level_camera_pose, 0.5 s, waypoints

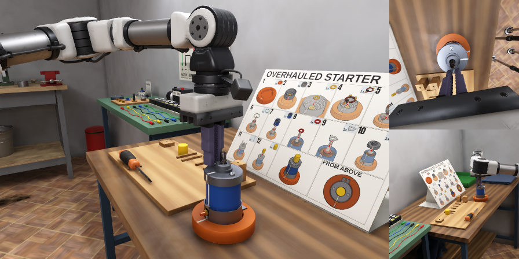R 30 176 466, 1 100 0, -77 0 -64, 8. Camera 298, 0 25 97, 100 2 0
R508544366501600500423500436008

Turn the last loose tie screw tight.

R509544367501600500400501508023
